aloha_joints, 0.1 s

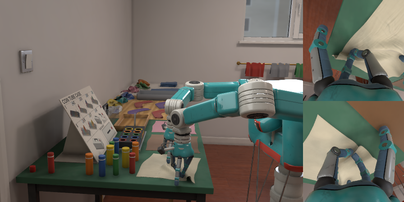R joints 91 27 -79 75 91 -84 -90, 515 -46 12, -1 0 -100, -91 41 1, 0, tips 0 -10 120, 76 0 122, 0 2 118, -75 0 122. L joints 103 44 -102 88 -73 68 35, 515 154 16, -1 0 -100, 92 -40 -1, 0, tips 0 4 123, 76 0 121, 0 -1 126, -76 0 121. Torso joints 312. Base. Camera 715 1148 481, -8 -98 -19, -100 8 1
[1.793, 0.774, -1.774, 1.529, -1.275, 1.180, 0.605, 0.00, 0.000, 0.004, 0.123, 0.076, 0.000, 0.121, 0.000, -0.001, 0.126, -0.076, 0.000, 0.121, 1.592, 0.473, -1.371, 1.313, 1.587, -1.461, -1.563, 0.00, 0.000, -0.010, 0.120, 0.076, 0.000, 0.122, 0.000, 0.002, 0.118, -0.075, 0.000, 0.122, 0.312, 0.000, 0.000, 0.000]

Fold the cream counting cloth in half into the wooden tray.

[1.805, 0.784, -1.765, 1.530, -1.263, 1.196, 0.597, 0.00, 0.000, 0.016, 0.121, 0.089, 0.000, 0.114, 0.000, 0.008, 0.114, -0.089, 0.000, 0.114, 1.591, 0.473, -1.372, 1.313, 1.586, -1.459, -1.563, 0.00, 0.000, 0.018, 0.095, 0.075, 0.000, 0.122, 0.000, -0.032, 0.076, -0.075, 0.000, 0.122, 0.312, 0.000, 0.000, 0.001]
